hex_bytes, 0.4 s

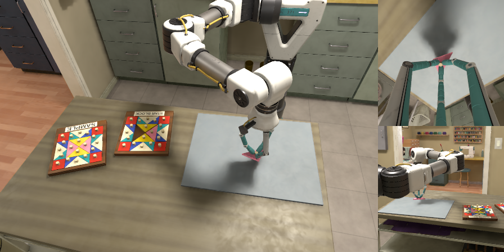R 172 697 512, 0 100 0, -14 0 99, 7, tips 0 -11 198, 8 5 199, -8 5 199. Base. Camera 758, -5 73 68, 100 7 0

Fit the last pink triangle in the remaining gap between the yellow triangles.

C00A787F07E28004B3FFF800800800800800800800800800800800800
